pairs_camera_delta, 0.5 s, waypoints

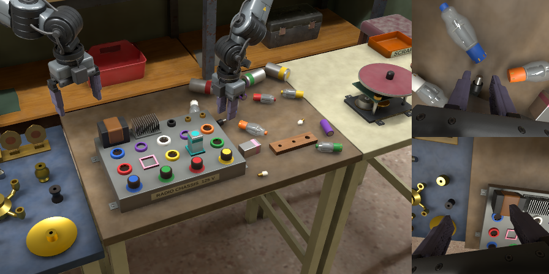R -320 -89 1164, -1 77 64, 74 -42 52, 94. L 63 -76 1405, -2 77 64, 65 49 -58, 33. Base. Camera 880, 2 -77 -64

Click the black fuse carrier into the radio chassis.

R: position x=+0 y=+0 z=+0 | L: position x=-1 y=+20 z=+16 rotation rx=-0.1 ry=+3.4 rz=+2.8 | base forward=+0 left=+0 turn_left=+0.0
